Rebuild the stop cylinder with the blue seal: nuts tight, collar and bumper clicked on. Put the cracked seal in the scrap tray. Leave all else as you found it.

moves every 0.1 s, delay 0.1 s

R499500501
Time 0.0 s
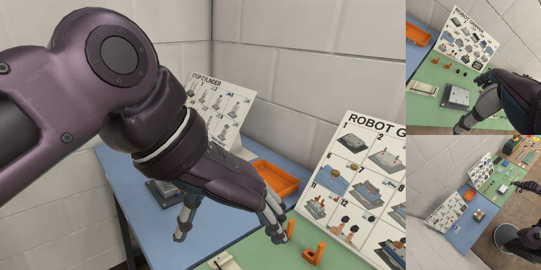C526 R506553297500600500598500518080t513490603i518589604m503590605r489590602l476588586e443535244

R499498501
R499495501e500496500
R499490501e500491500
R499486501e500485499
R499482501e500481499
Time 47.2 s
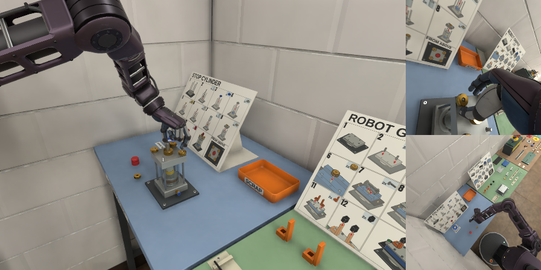C526 R478584404499600491599500488031t514516604i520560605m505560605r492534555l482533550e457500356

R487501521t500501500
R498502527t502499500
R500502530i502492500
R498501523i501488499
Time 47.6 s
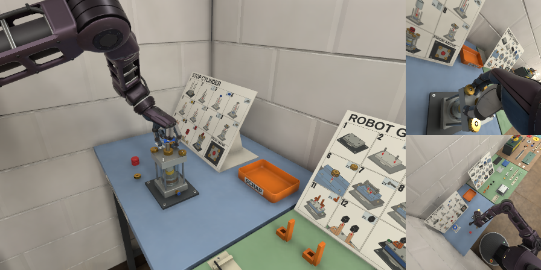C526 R472585408500600490599499487034t512519604i519570606m505562605r492534555l482533550e455501361

Ri500492499m501491498
Ri500499500m501489498
Rm500492498
Ri500502501m500494499
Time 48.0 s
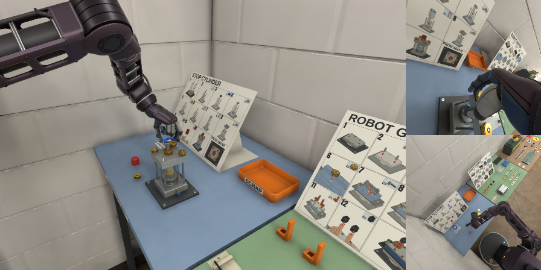C526 R472585415499600491599500489028t512519604i520558605m506562605r492534555l482533550e454502365

R509500497m499495499
R525499494i500501500
R530498488
R519498482m499502500e505497484
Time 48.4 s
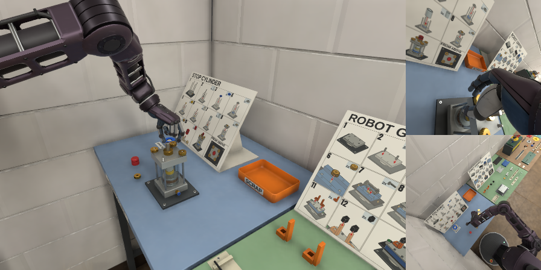C526 R476585413499600491599500489026t512519604i520560606m506556604r492534555l482533550e455503363

R504498480m500504501
R497498478t497503500m500504501
R487498480t491505500
R472499487t490509500
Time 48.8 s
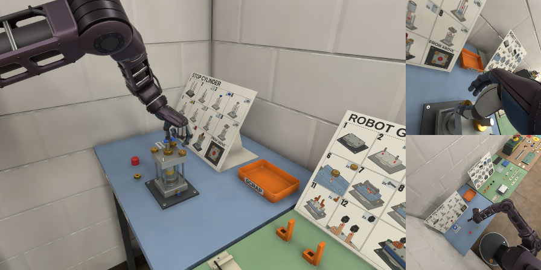C526 R480584407499600491599500489035t521512605i520560605m505559605r492534555l482533550e457501357

R469500502t494507499
R480501517t500501500
R494501525e494503521
R500502529i501495499
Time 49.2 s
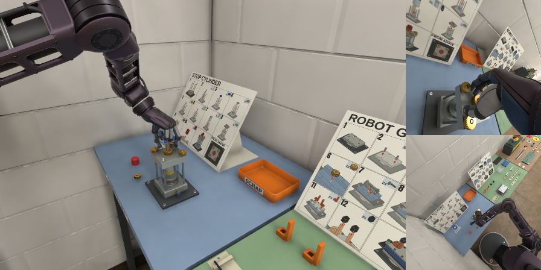C526 R472584405500600491599499488030t510520604i519565606m505560605r492534555l482533550e456500358

R509502524t501499500i501489499
R523501512i500489499
R527499495i500497500m501491498
R518498482i500501500m500498500
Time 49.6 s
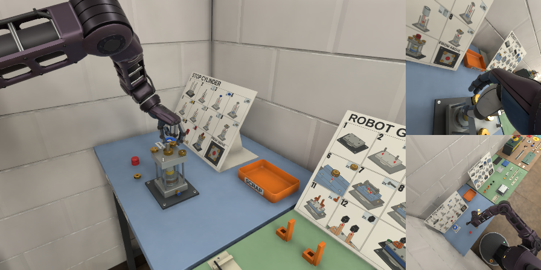C526 R476585413499600490599500488029t512519605i520559605m505562606r492534555l482533550e455503364

R504497478
R497497477e502490483
R487498480t492504499
R472499488t490508499
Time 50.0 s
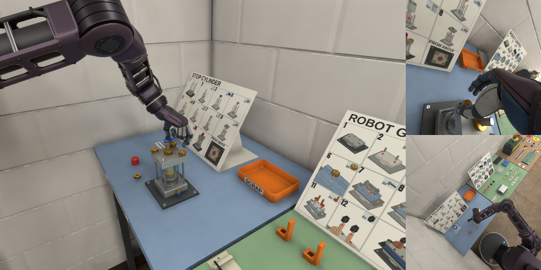C526 R480584407499600491599500489035t521512605i520560605m505560605r492534555l482533550e457502357

R469500502t495506499
R480501517t500502500
R494501525t501500500
R500502529
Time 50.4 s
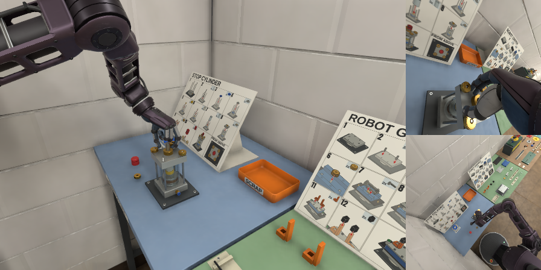C526 R472584405500600491599499488030t511519604i518565606m505560606r492534555l482533550e456500358

R509502524t501499500i502489499
R523501512i501489499e502506501
R528499495i500496500m501491498e505501489
R518498482i500501500m500497499
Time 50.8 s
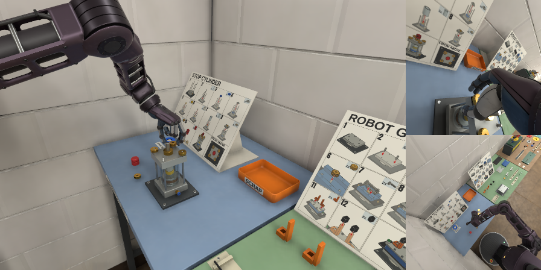C526 R476585413499600490599500488029t512519604i520559605m505562606r492534555l482533550e455503364

R504497478m500500499
R497497478i500502500m500501500
R487498481t491504499
R472498488t490508499
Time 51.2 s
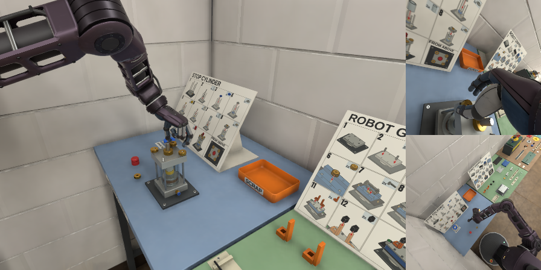C526 R480585407499600491599500489035t521512605i520560605m505560605r492534555l482533550e457501357

R469499502t494507499
R480501517t499502500
R494502525t501500500e494504521
R500502529i501495500e494506521
